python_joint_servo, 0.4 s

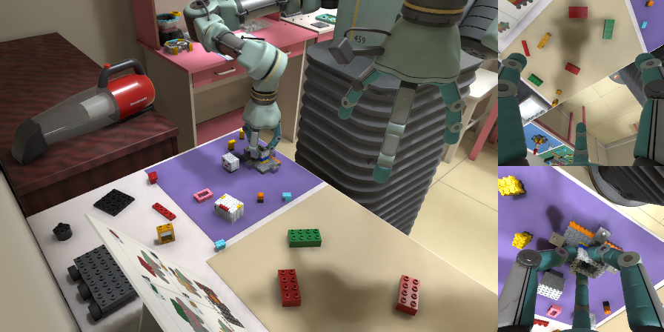R joints 78 24 -95 119 -140 109 146, 385 -73 32, 1 -5 -100, -9 99 -5, 14, tips 0 -15 143, 11 9 143, -13 9 143. L joints 121 53 -100 96 -116 128 -92, 471 324 321, 0 0 -100, 0 -100 0, 142, tips 0 82 147, 71 -41 147, -71 -41 147. Torso joints 304. Base. Camera 860 542 577, -47 -64 -61, -82 57 2
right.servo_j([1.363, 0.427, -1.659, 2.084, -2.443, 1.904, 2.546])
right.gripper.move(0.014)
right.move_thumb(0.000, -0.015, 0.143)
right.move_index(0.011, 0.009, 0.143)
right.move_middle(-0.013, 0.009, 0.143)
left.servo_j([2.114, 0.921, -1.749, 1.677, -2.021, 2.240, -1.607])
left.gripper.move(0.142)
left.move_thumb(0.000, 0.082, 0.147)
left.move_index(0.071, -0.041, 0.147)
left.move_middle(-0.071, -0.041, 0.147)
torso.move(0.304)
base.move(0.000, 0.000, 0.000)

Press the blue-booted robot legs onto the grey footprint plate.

right.servo_j([1.356, 0.424, -1.661, 2.081, -2.449, 1.900, 2.548])
right.gripper.move(0.000)
right.move_thumb(-0.001, -0.006, 0.138)
right.move_index(0.000, 0.002, 0.136)
right.move_middle(0.001, -0.003, 0.133)
